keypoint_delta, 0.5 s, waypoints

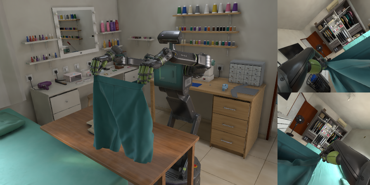R -264 322 1250, -34 82 -46, -52 -57 -63, 0, tips 16 53 122, 24 56 127, 5 43 123, -13 47 122, -28 49 109. L -4 320 1044, -37 82 -43, 51 57 65, 0, tips 14 -46 124, 22 -53 127, 2 -47 125, -12 -46 121, -28 -49 109. Base. Camera 1644, -2 34 94, 100 5 0

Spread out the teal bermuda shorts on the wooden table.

R479507467490494495491492496t505534478i494471487m500493496r500500500l500501500 L482508466493493491494491492t507462477i496528486m503510494r500500501l500500500 B500499500
